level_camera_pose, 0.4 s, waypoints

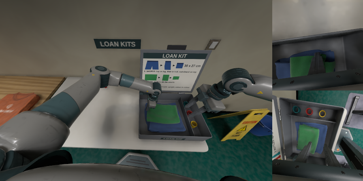R 310 478 259, -20 98 6, -2 5 -100, 50. L 94 688 388, -12 99 0, 2 0 100, 0. Base. Head 7 49. Camera 719, 0 75 66, 100 0 0
R578619315480598506498505400050 L523672347488599500502500600000 B500500500 E500500

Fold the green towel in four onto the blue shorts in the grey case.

R578620315 L522661347491600501502500600015
